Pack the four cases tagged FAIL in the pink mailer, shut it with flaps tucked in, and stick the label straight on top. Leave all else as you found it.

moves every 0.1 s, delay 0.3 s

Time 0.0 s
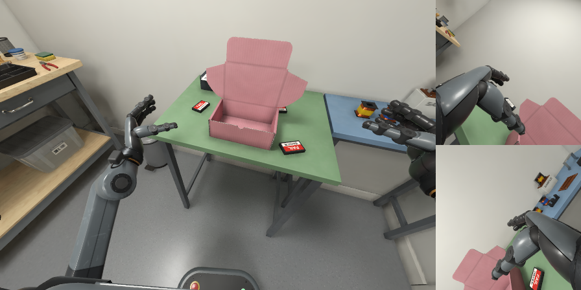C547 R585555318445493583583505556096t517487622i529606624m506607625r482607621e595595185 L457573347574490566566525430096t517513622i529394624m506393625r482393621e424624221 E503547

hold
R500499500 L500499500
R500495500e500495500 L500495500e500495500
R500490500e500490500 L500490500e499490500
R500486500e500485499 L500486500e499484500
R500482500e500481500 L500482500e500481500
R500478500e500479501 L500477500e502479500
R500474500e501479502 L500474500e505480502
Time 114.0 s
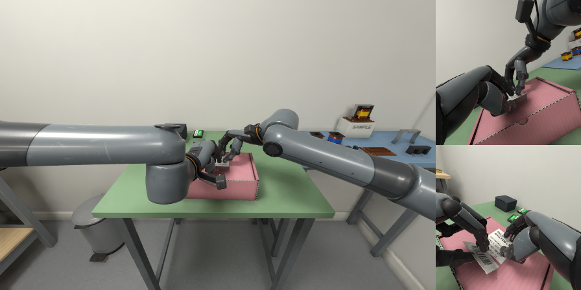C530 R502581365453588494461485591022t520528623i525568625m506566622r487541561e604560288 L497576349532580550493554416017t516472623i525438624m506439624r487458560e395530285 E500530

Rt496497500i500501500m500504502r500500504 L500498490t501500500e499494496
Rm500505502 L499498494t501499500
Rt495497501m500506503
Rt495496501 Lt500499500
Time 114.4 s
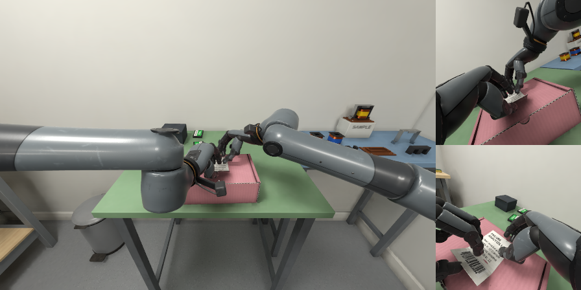C530 R502581365453588494461486591023t520527623i525568625m506565623r487541564e604560288 L497575345532580550493555417020t517474623i525437624m506437624r487459566e394528284 E500530

Rt494496501m500507503
Rt494495501m500507503 Lt499497500
Rt494495501m500507503
Rt493494501m500507503 L500502503
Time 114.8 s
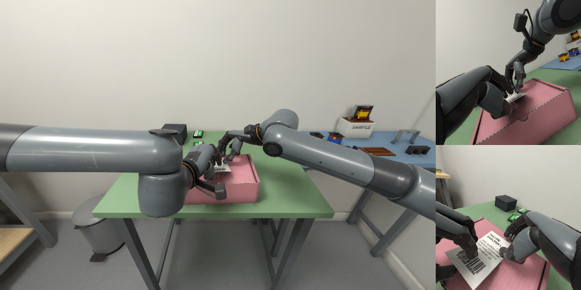C530 R502581365453588494461486591024t519527623i526569625m506567623r487540567e604560289 L496575344532580550493555416019t518472623i525437624m506437624r487459566e394528284 E500530

L501502504
Rt493493500 L501502503
Rm500506502
Rt493493500
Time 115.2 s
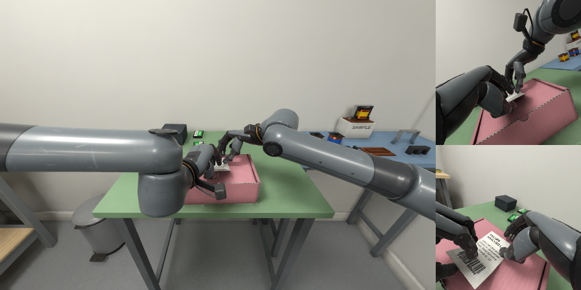C530 R502581365453588494461485591025t518527624i526569625m506568625r487540567e604560289 L496575344532580550493555416016t517470623i525437624m506437624r487459566e394528284 E500530

Rt493493501 L500501502
L500501500t500503500i500497500m500497500
Rt493492501 L500501496
R502511502 L501501493
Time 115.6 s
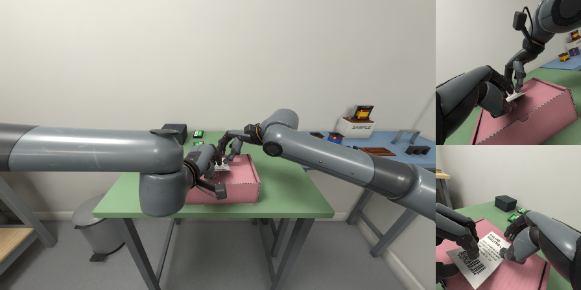C530 R502581365453588494461485591027t517526623i526569625m506570625r487540567e604560289 L497575344532580550493554416016t517470623i525437624m506437624r487459566e394528284 E500530

Rm500503501 L501501491
Rt493491500m500502500 L501501493
hold
Rm500501500 L501501501
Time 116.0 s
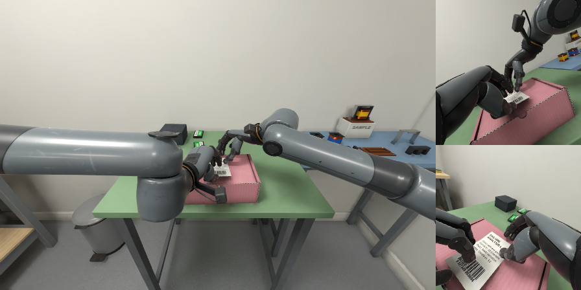C530 R502580365453588494461486591028t517526624i526569625m506571626r487540567e604560289 L497575341532580550493555416022t517472623i525434624m506434624r487459566e394528283 E500530

hold
Rm500500501
Rt492491501m500499500
hold
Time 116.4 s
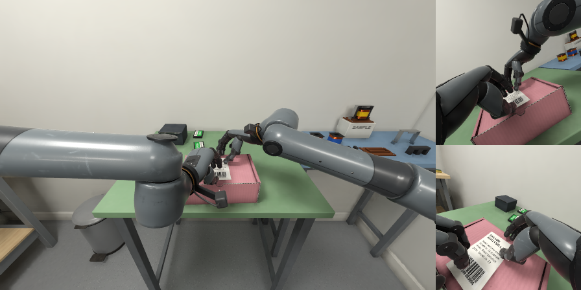C530 R502581365453588494461486591028t517525623i526569625m506572625r487540567e604560289 L497575340532580550494554416022t517472623i525434624m506434624r487459566e394528283 E500530

Rm500499500 L501500501
Rm500498499
Rt492490500 L501501501
hold
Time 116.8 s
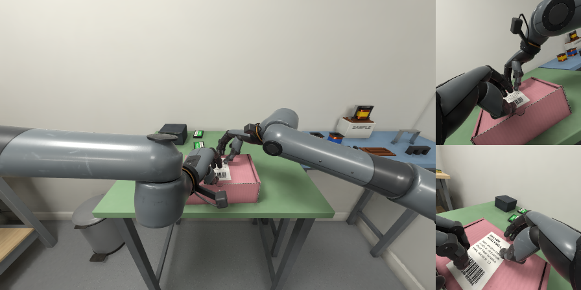C530 R502580365453588494461486591028t517525624i526569625m506571625r487540567e604560289 L497575340532580550493554416022t517472623i525434624m506434624r487459566e394528283 E500530

R502511501500500499500
Rt492489500i500501500m500501500 L499500502499500500500t500504500i500497500m500497500
R502508499500499499500 L488495505496499500500t500509500i501491500m500491500
R501506497t492488501 L474488509493498500500t500511500i501489500m500489500
R499505493500497499500 L461483513490497500500
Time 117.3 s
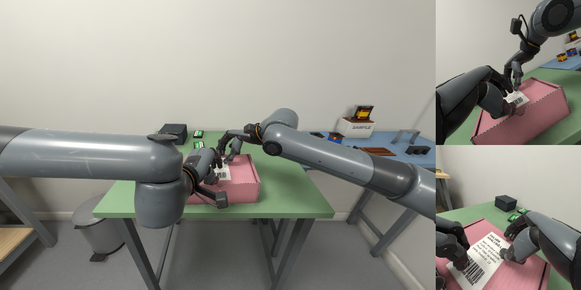C530 R502581365453588494461486591028t517525623i526569625m506570624r487540567e604560289 L497575340532581549493554416023t517473623i525433624m506433624r487459566e394528283 E500530

R497505489500496499500 L453481515488497500500
R495506487499495500500 L449478509491498500500
R493507487499496500500t498489501 L449476499
R489507489499497500500t500489501 L449479491501500498500
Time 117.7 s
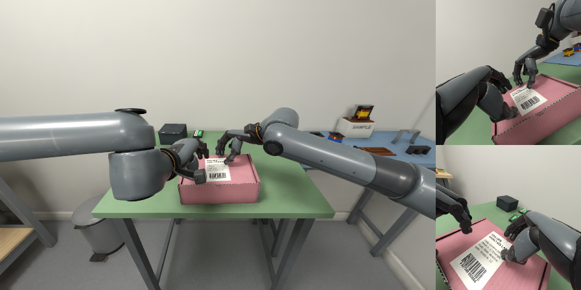C530 R501580362454588492458486590030t512524623i526570625m506570624r487540567e604560288 L482569344530587539497542409044t517483623i526423624m506423624r487459566e384528269 E500530

R485507492t501490501 L448482489504501495500
R482507495t502491500 L452487492504500493500
R481508496t503494500 L459492496503499493500
R485508494t504497500 L476497499501499496500
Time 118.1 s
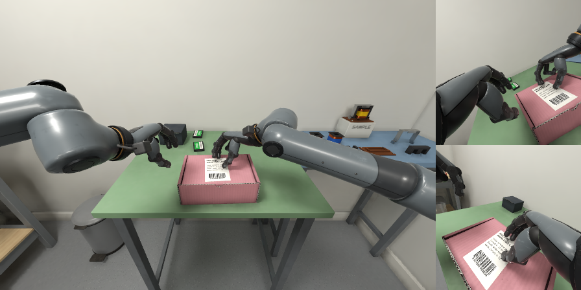C530 R497580359454588490454486588034t512519624i526570625m506570624r487540567e603560289 L459560342533586539498542409045t517484623i526423624m506422624r487459566e375533243 E500530

R490507491t503501501
R494507487t503502501 L500501502500500500500
R498506484t502503500e507498494 L501501501
R501506484t501501500e508498493
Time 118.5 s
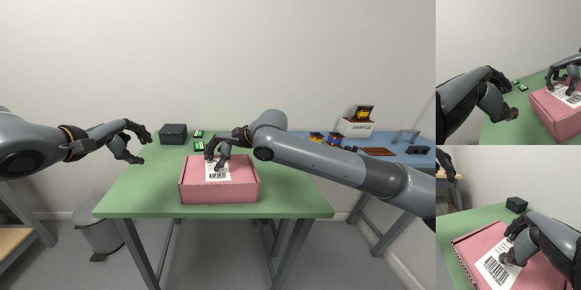C530 R491580355454588489454487588036t516518624i526570625m506570624r487540567e601561291 L448557340538582542502545411045t517484623i526423624m506422624r487459566e374536230 E500530

R503505485t499499500
R509504490t499501500i500499500m500499500
R514504495t499505499i500497499m500496499r500500498
R517504499t499507498i500496499m500495499r500500497
